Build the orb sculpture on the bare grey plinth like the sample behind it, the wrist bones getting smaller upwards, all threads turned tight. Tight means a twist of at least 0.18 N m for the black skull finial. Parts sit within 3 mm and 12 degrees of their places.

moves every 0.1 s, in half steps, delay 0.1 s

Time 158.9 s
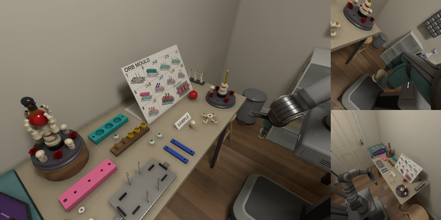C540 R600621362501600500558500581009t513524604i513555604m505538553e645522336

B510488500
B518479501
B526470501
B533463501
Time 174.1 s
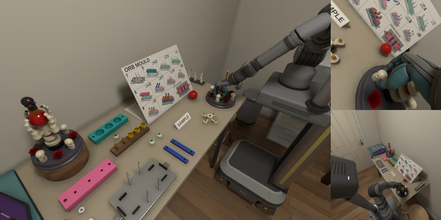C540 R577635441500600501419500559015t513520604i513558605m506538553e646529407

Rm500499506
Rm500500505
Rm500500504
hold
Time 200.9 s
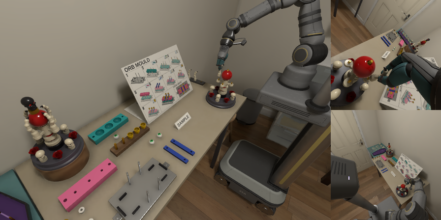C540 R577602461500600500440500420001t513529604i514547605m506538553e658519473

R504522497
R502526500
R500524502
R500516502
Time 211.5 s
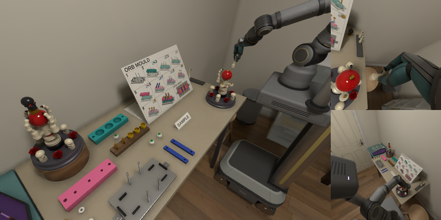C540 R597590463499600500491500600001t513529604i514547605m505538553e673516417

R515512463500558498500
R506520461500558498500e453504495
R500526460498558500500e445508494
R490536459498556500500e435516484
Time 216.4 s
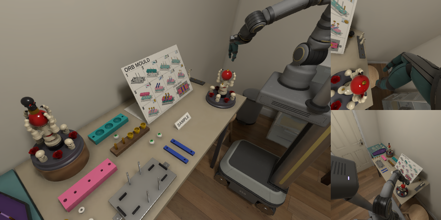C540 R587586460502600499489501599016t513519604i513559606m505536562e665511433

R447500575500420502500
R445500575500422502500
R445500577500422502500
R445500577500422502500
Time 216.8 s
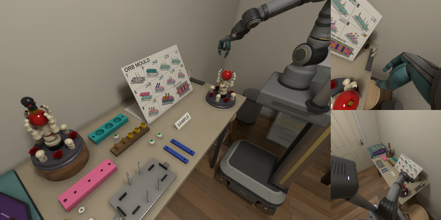C540 R579586471502600500448501585016t513519604i513559606m505536562e666510440

R445504577501420504500
R443510580501420504500e488522629
R442518582501420504500e488542660
R440528584500420502500
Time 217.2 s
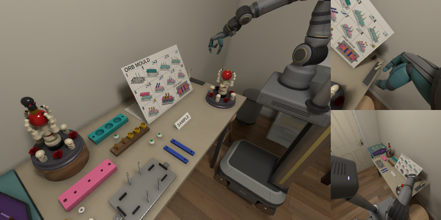C540 R570587483502600500417501556016t513519604i513559606m505536562e664511454

R440538584500420502500
R438554586500420502500
R435570589498420502500
R433592593498422502500
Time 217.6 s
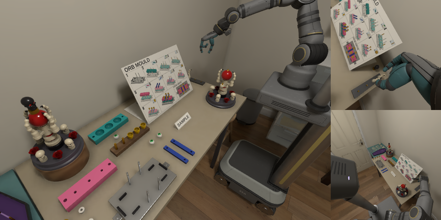C540 R560592496501600501401501516016t513519604i513559606m505536562e661524482

R432610595498424502500
R437622591500428502500
R444624581500438502500
R454610568500450500500
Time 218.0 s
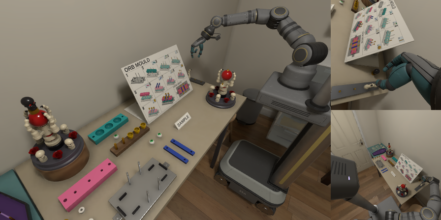C540 R549606510500600500403500475016t513519604i513559606m505536562e649551500

R465588552502462500500
R479562534502474500500
R491534518
hold
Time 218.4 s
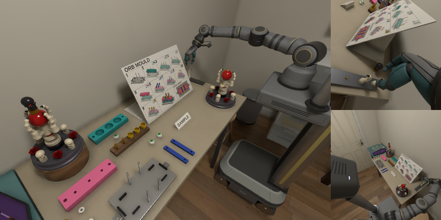C540 R543622519500600500412500452016t513519604i513559606m505536562e630572493

hold
hold
hold
R507510491t500499500i500501499
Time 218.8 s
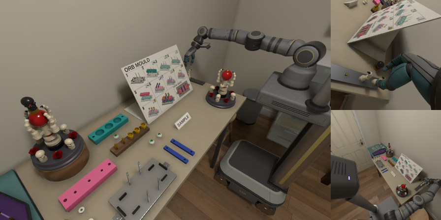C540 R542624520500600500414500450016t513519604i513559606m505536562e626575489

R513524482500502500500
R515542481i500501500
R512554488
R505560493
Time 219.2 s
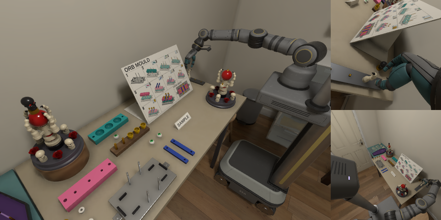C540 R544628518500600501413500450018t513518604i513560605m505536562e632573495

R502554498
R500536500
hold
hold
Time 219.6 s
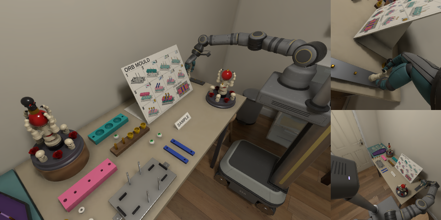C540 R544636517500600500413500450018t513518604i513560606m505536562e633577495

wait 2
R502500500t500503500i500496500
Rt500505500i500494500
Ri500494500
Rt500504500i500494500
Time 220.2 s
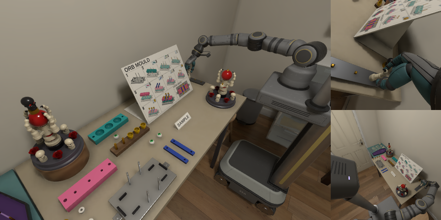C540 R544636517500600500413500450014t513520604i513558606m505536562e633577495

Rt499504500i500494500
Rt500503500i501494500
Rt500504500i501494500
Rt500504500i501494500
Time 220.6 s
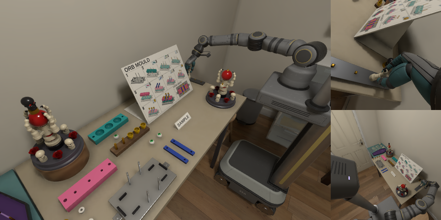C540 R544636517500600500413500450006t513525604i513551606m505536562e633577495

Rt500504500i500494499
Rt500501500i500497499
Rt501504499i501494498m500500499
Rt501509497i502491496m500500497
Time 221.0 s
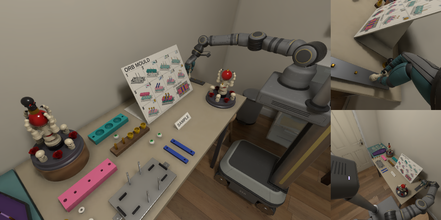C540 R544636517500600500413500450002t513526605i513547606m505536562e633577495

R500496500t501512496i502489495
R500482500i502489496m500500497
R500464498m500500497
R500440490500496500500i502488496
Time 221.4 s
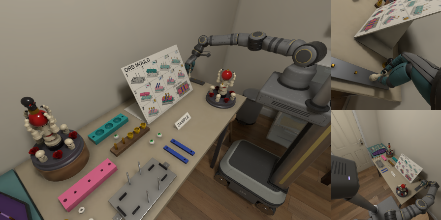C540 R544636517500600500413500450001t513528604i514546605m505536560e633577495

R500420474500490500500m500500497
R501406441500476500500e515452508
R504402410500464500500
R508412396500452500500t502510497m500500498
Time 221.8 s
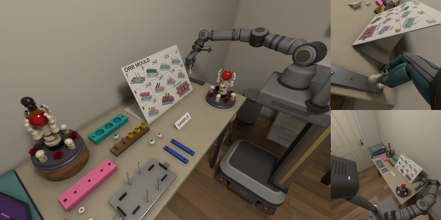C540 R544625514500600500415500447000t512528604i515546606m505536556e634571496

R514426393500448500500
R519442398498444500500
R524456403498444500500m500501498
R528466409498444500500
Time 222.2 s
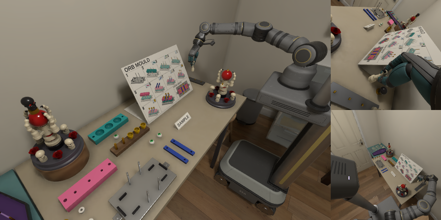C540 R545613498500600501432501426000t513528604i515546606m505536554e636564496

R529474415500444500500
R532482418500444500500
R533488422500444498500
R535492424498444498500
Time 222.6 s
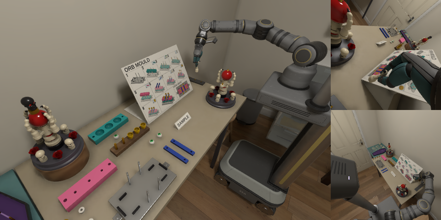C540 R550608484499600501458500409001t513528604i515546606m505537553e635561495

R535494426498444498500e488504490
R539496427500444500500e489506494
R541496427500444500500
R547494426500444500500
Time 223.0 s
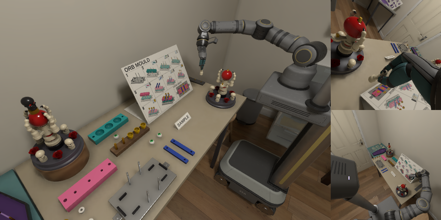C540 R555607472500600500487500401001t513528604i515546606m505537553e634561494

R551492425500444498500t503510497
R559488424500444498500
R565486423500446498500
R575480422500446500500
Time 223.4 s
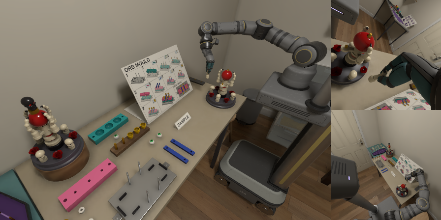C540 R562606460500600501517501401001t513528604i515546606m505537553e633561493

R582478425498450500500
R575478438498458500500e515488508
R564482454500470498500
R540486472500482498500
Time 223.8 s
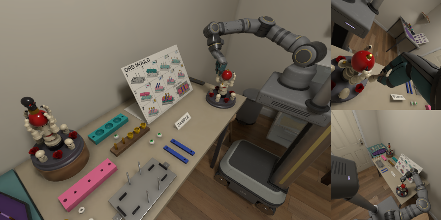C540 R574603448499600500543501410001t514528604i515546606m505537553e635557494

hold
hold
hold
hold
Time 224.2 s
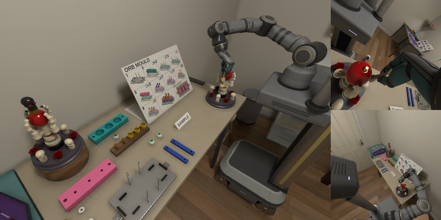C540 R579602444500600500550500414001t514528604i515546606m505537553e636557494

R503504504498496498500
R505510505496492499500
R505518505
R503522504
R502524502
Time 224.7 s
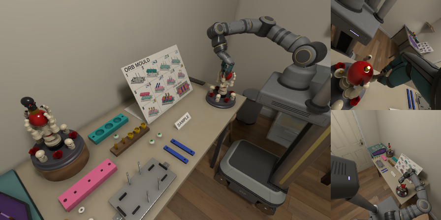C540 R580603445501600499553499415001t514528604i515546606m505537553e636558494

R502524502
R502518502
hold
hold
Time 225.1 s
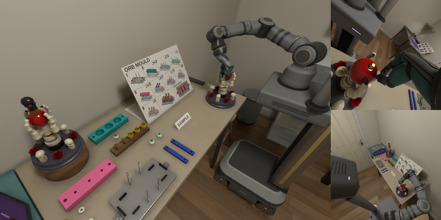C540 R580607445501600499554498416001t514528604i515546606m505537553e636559495

hold
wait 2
Rt501505499i500494498
Rt499500500i500499500
Rt500499500i500501500
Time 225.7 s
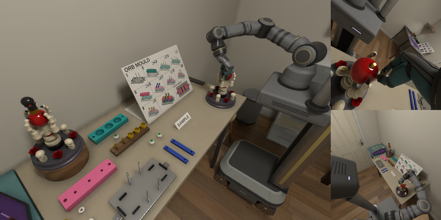C540 R580607445501600499554498416001t514528604i515546606m505537553e636559495

Rt500498500i500501500
Rt500498500i500502500
Rt500497500i500503500
Rt500492500i499511499m500500503
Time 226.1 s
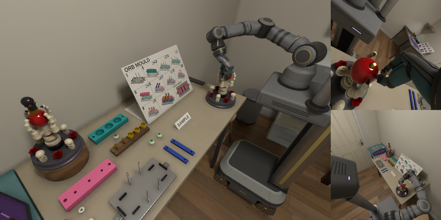C540 R580607445501600499553498416005t513525604i514548606m505537553e636559495

Ri499511499m500499504
Rt500496500m500499507
Ri499504500m500499506
Rm500500505
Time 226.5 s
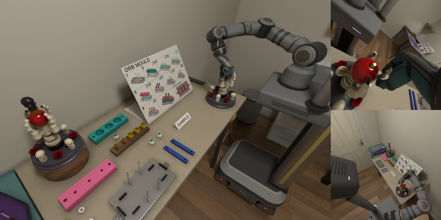C540 R580607445501600499553498416016t513519605i514558605m505536557e636559495

hold
R495490497
R490474485
R479454493499510504500m500500501
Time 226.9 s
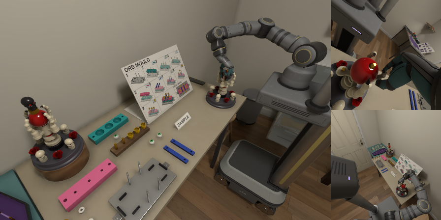C540 R580607445501600499553498416017t513519605i513560605m505536562e635559495

R470438517495528509500
R458440557493546517500
R444456598491560522500e554494534
R435476629492566526500e552506537
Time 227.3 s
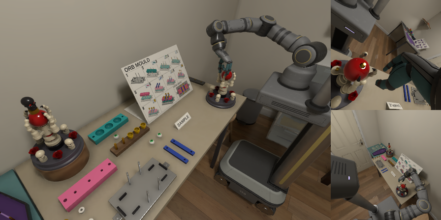C540 R575599446497600497544499410017t513519605i513560605m505536562e637556495

R425490647494568525500e550516533
R424500653498568527500
R423506656500568526500
R423516656504566526500
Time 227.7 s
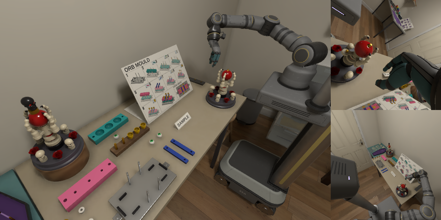C540 R564597467482598497510498400017t513519605i513560605m505536562e644558500

R422528654504564526500
R424542649508562523500
R423554645510558523500
R424568639511554521500
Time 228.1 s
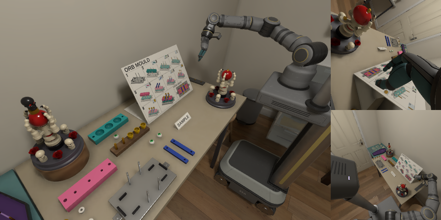C540 R551600491470595507475499403017t513519605i513560605m505536562e646560501

R428582635511550519500e460556490
R432590624511544517500
R442592608510538513500
R453584586508530511500
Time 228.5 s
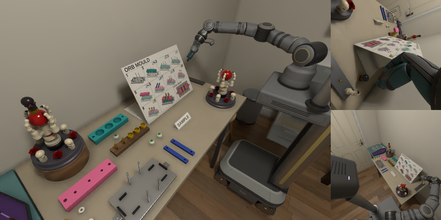C540 R539611513464591520449499414017t513519605i513560605m505536562e640568500

R463568564507522507500
R476546542505514505500
R487526522
hold
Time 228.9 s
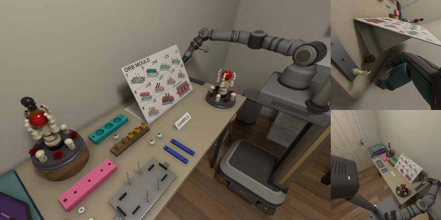C540 R533623525464589528437499422017t513519605i513560605m505536562e632576495

hold
hold
hold
hold
hold
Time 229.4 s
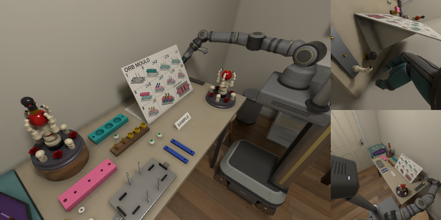C540 R532624526463588530436500423017t513519605i513560605m505536562e631577494

hold
R502498498
hold
hold
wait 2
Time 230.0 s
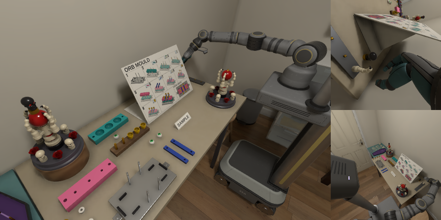C540 R532624526463588530436500423017t513519605i513560605m505536562e631576494

R511510492500498500500t500499500i500501500
R520524485500494500500
R520542487
R515554490
R505558495
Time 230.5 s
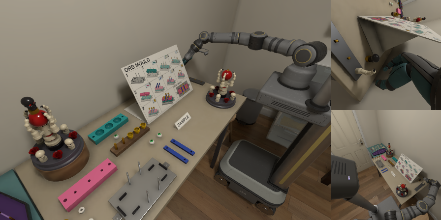C540 R534627524463588529438500422018t513518605i513561605m505536562e635577497

R502554498
R500536500
hold
hold
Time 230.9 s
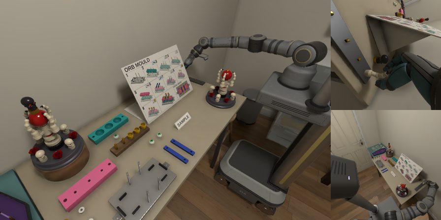C540 R535636524463588529438500421018t513518605i513561605m505536562e635581497

hold
hold
Rt500503500i500497500
Rt500505500i500495500
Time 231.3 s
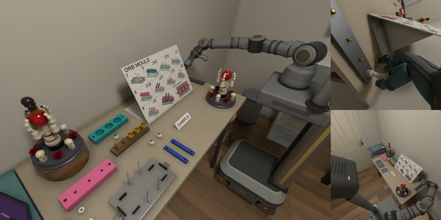C540 R535636524463588529438500421018t513518605i513561605m505536562e635582496

Ri500495500
Rt500505500i500495500
R502500500t500504500i500495500
Rt500504500i500495500
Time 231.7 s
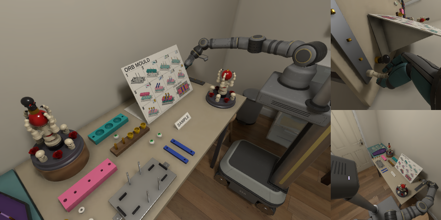C540 R535636524463588529438500421010t513523605i513555606m505536562e635582496

Rt499504500i500494500
Rt499504500i500494500
Rt499500500i501494500
Rt500499500i501494500
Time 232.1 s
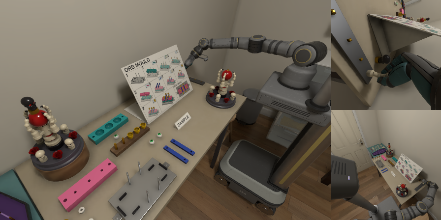C540 R535637524463588529438500421003t513526605i513548606m505536563e635581497

Rt500502499
Rt501508498i501495498m500500499
Rt501511497i501493496m500500497
Rt500508499i500496498
